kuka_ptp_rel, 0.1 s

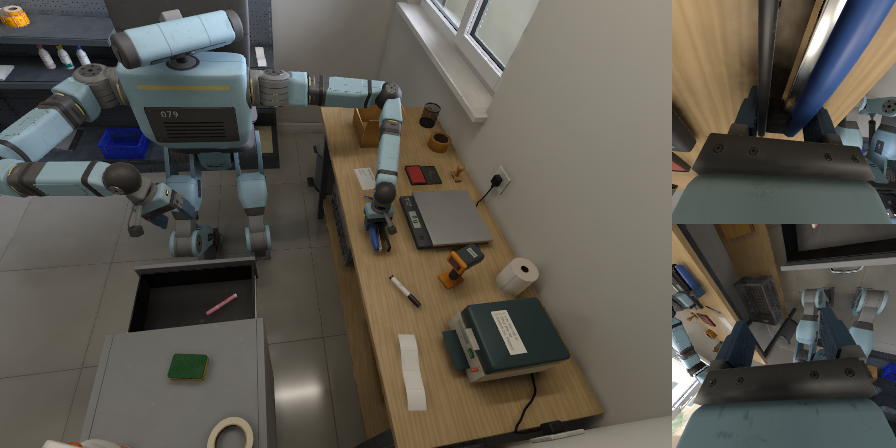R joints 86 28 -77 103 -82 76 -104, 548 -10 453, -2 46 -89, -3 -89 -46, 80. L joints 100 86 -118 101 87 -72 16, 466 624 244, -1 0 -100, 1 -100 0, 50. Torso joints 269. Camera 1177 256 1207, -59 18 -79, 16 98 11

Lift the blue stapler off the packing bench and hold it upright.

R: PTP_REL {A1 -1.35, A2 0.43, A3 0.64, A4 -0.89, A5 1.68, A6 -0.75, A7 0.79}
L: PTP_REL {A1 0.68, A2 -0.33, A3 1.38, A4 0.91, A5 0.49, A6 -2.18, A7 -0.39}
L: GRIP(40.6)
